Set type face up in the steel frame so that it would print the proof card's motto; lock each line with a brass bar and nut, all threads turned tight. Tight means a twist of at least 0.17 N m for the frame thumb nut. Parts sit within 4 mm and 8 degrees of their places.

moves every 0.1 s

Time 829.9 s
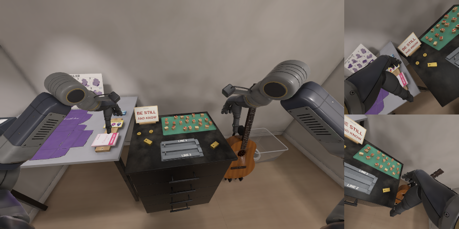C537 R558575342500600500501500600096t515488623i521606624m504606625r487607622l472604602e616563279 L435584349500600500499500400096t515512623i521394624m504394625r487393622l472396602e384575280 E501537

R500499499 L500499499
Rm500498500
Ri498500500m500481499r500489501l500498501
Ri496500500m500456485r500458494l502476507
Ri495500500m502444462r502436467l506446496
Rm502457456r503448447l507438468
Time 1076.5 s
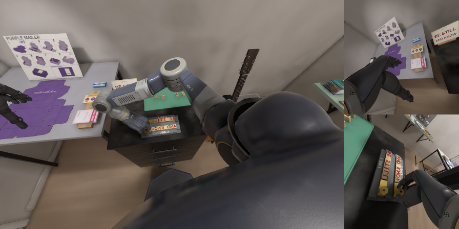C557 R461642320500600500598500478016t515530624i524559625m505562625r490543556l478542551e503567335 L382575302500600500551500414096t515512623i521394624m504394625r487393622l472396602e374568217 E469557

R502502500
hold
hold
R501501500
R501502500
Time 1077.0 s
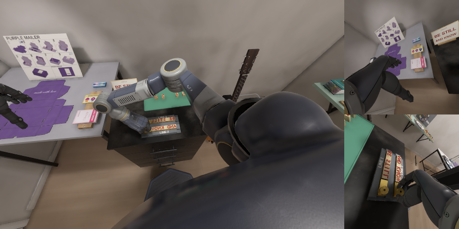C557 R461643320500600500598500478016t515530624i524559625m505562625r490543556l478542551e503568335 L382575302500600500551500414096t515512623i521394624m504394625r487393622l472396602e374568217 E469557

R501502500
R502502500501502500500
R502501500501511500500
R502500500500523500500
R503500499500536501500e517509507
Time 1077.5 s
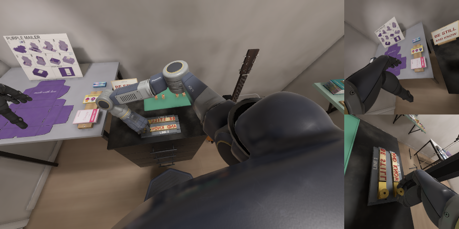C557 R461643320500600500589500455016t514530624i524559625m505562625r490543556l478542551e505570335 L382575302500600500551500414096t515512623i521394624m504394625r487393622l472396602e374568218 E469557

R503501499500547501500
R502501498500551500500e534512510
R502500498500552500500
R502500498500552501500e546512509
R502501498500553501500e551510507
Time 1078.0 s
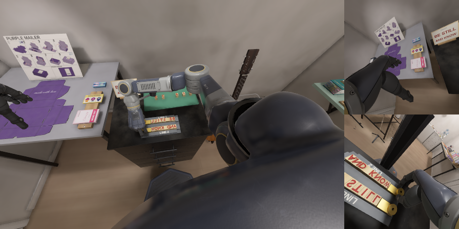C557 R461644319501600501513501401016t514530624i524559625m505562625r490543556l478542551e525577341 L382576302500600500551500414096t515512623i521394624m504394625r487393622l472396602e374568217 E469557

R502500498500553501500
R501500498500552501500e552509499
R501501498500552500500
R500501498500552500500e544499495
R500500498500546501500
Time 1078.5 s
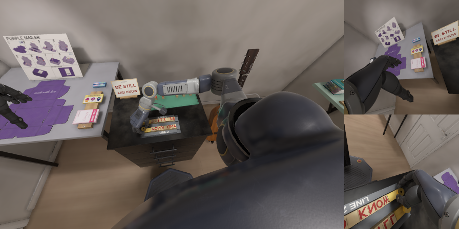C557 R460643318501600500425501434016t514530624i524559625m505562625r490543556l478542551e551579340 L382575302500600500551500414096t515512623i521394624m504394625r487393622l472396602e374568217 E469557

R500501499500540501500t504519494i497490497
R501501499500538500500
R501501498501536500500e515509493
R500501498501536500500e514535484
R500501499500538500500
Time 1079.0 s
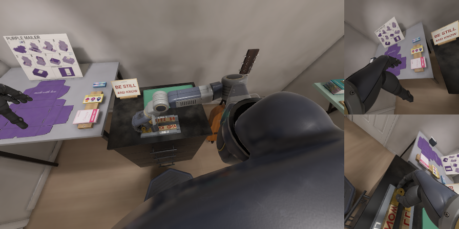C557 R460644318501600499400501499016t515530624i523559625m505562625r490543556l478542551e562583336 L382576302500600500551500414096t515512623i521394624m504394625r487393622l472396602e374568217 E469557

R500501499500541500500
R500501499501545500500
R500501500501549500500
R500500501501551500500
R500500501501552499500e452535479
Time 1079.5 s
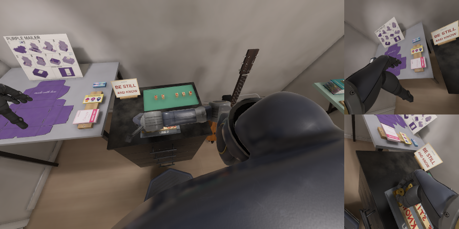C557 R459643319499600499437500577016t515529624i523559625m505562625r490543556l478542551e553607324 L382576302500600500551500414096t515512623i521394624m504394625r487393622l472396602e374568218 E469557

R500501501501551499500
R500501500501543499500e454517484
R501500500501532499500
R501500499500518500500
R501500499500506500500
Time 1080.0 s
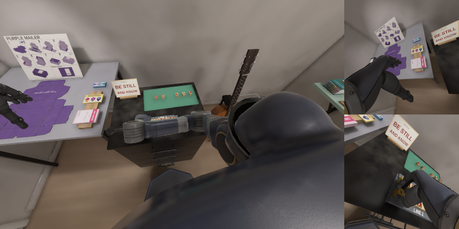C557 R459644319499600500491500600016t515529624i523559625m505562625r490543556l478542551e533616316 L382576302500600500551500414096t515512623i521394624m504394625r487393622l472396602e374568218 E469557

hold
hold
R501501499500499500500t501513496i499494497m501494498
R501501499500496500500t500504499i500498499m500498499
R501500499500486500500t500499500i500501500m500501500e514496506
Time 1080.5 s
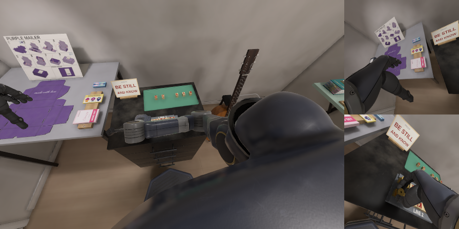C557 R459644319500600500486500599017t515528624i523559625m506562625r490543556l478542551e534616316 L382576302500600500551500414096t515512623i521394624m504394625r487393622l472396602e374568218 E469557

R502500499500474500500t500498500i500502500m499502500
R502500499500461500500t500497500i500503500m500503500e540486514
R503500500500451500500t499496500i500504500m500504500
R504499500500447500500t499495500i500509500m500505500r500498504l501498502e551466521
R503499499500446500500t500497500m501504500r500499504l500499503e542457525
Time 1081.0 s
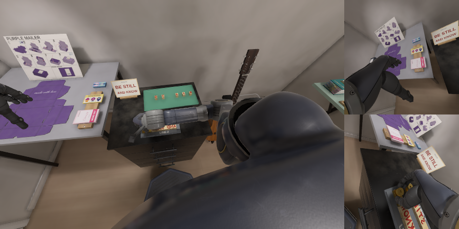C557 R460644319501600500417501556029t515523624i523567625m505568625r490542557l478541552e555606324 L382576302500600500551500414096t515512623i521394624m504394625r487393622l472396602e374568217 E469557

R503500499500449500500t500500501m501503500r500498507l501498506
R502499499499453501500t500501500r500500504
R501498500499457501500t500501500l500499502
R501498501500461501500r500500502l500500502
R500498501500464501500r500500502
